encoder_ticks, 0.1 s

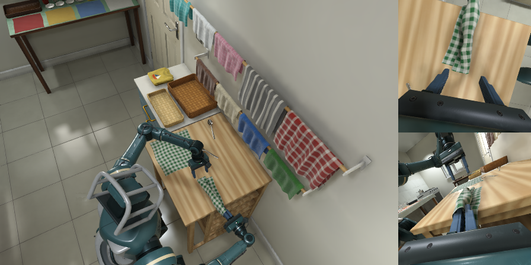R joints 33 16 -21 59 115 -90 -81, 496 -66 20, -15 99 0, 97 15 -20, 5. L joints 86 47 -84 101 96 -81 -37, 473 159 94, 1 -26 -97, -100 0 -1, 70. Torso joints 297. Base. Camera 72 -460 1510, 30 50 -81, 88 -48 3
2427,2233,1808,2719,3354,1027,1124,5,3027,2582,1091,3193,3143,1127,1625,70,297,0,0,2048

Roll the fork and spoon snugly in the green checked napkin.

2431,2235,1801,2718,3359,1033,1227,5,3027,2582,1091,3193,3143,1127,1625,70,297,0,0,2048
